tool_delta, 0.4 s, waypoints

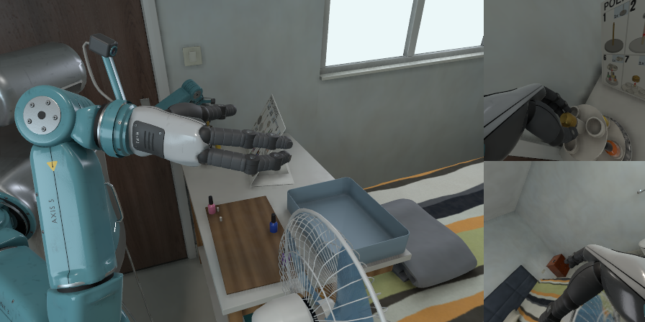R 3 164 365, 84 18 51, 51 6 -86, 96, tips 15 -12 123, 21 106 124, 4 106 125. L -199 609 1437, 0 100 3, -12 3 -99, 28, tips 16 -26 124, 24 -69 126, 6 -69 125. Base. Camera 805, -3 50 87, 100 5 0

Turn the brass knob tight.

R500500500500500500500 L501498499500497417493t500494499i499504499m500502499
